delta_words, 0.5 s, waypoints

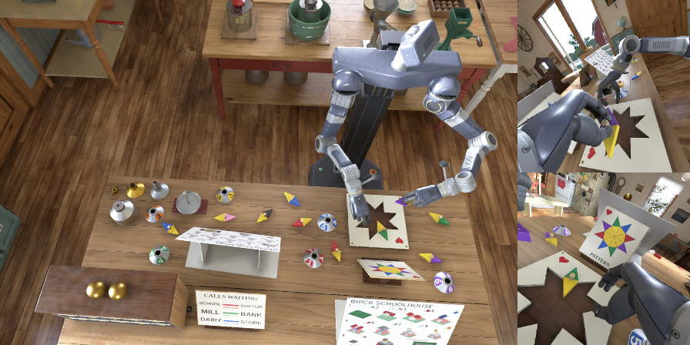R 474 1576 648, 28 95 -15, 12 -19 -97, 33, tips 15 23 124, 23 71 125, 7 70 125, -10 41 64, -22 40 58. L 651 1481 696, -39 92 9, 88 33 34, 6, tips 16 -35 124, 24 -53 125, 6 -57 125, -10 -43 56, -22 -42 51. Base. Camera 1664, -1 87 49, 100 1 0

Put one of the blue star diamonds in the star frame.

R left 118 up 6 away 47 tipaway 1 cw 2 tipright 1 close 1t500500500i500500500m500501500r500499501l501499501 L left 94 down 57 near 8 cw 19 tipright 6 close 6t500489496i499504499m500507496r500500500l500500500 B500500500
